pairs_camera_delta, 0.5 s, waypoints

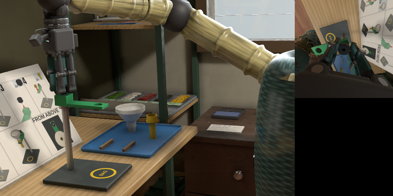R -224 -36 1181, 5 97 23, -59 -16 79, 31. Camera 487, -5 -97 -24

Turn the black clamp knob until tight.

position x=+0 y=+0 z=+0 rotation rx=+2.8 ry=+50.6 rz=+11.8 grip=-31
